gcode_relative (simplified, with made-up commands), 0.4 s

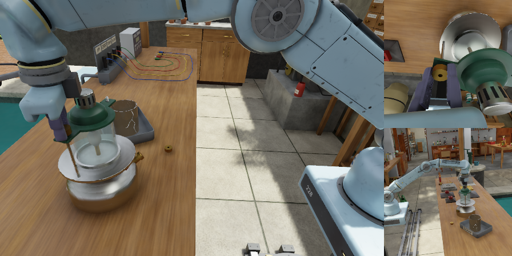R 738 10 233, 0 0 -100, 31 -95 0, 23. Base. Camera 504 343 460, -1 -84 -55, -100 -2 5

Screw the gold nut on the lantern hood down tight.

G91 G1 X-0.5 Y-0.1 Z0.1 A-0.1 B-0.5 C-0.3 S33.2
